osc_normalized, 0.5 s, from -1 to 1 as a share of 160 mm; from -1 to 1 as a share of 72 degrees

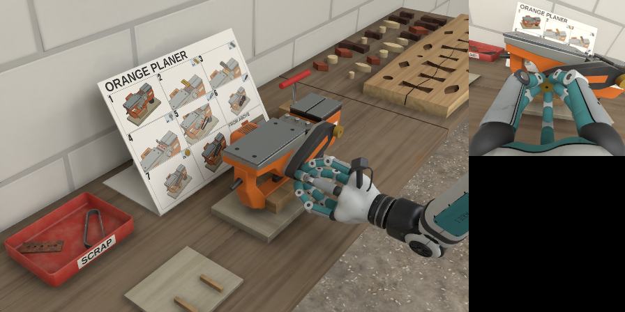R 647 -336 114, 100 -2 0, -1 -77 -64, 20, tips 0 -17 147, 16 -5 146, 11 14 147, -9 17 147, -18 -5 146. Base. Camera 237 390 698, 53 -65 -54, -78 -63 0

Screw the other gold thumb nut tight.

[0.003, -0.001, -0.001, 0.780, -0.011, -0.003, 0.94, 0.000, 0.000, 0.000, 0.000, 0.000, 0.000, -0.005, 0.005, -0.005, 0.000, 0.000, 0.000, -0.005, 0.007, 0.004, 0.000, 0.000, 0.000]
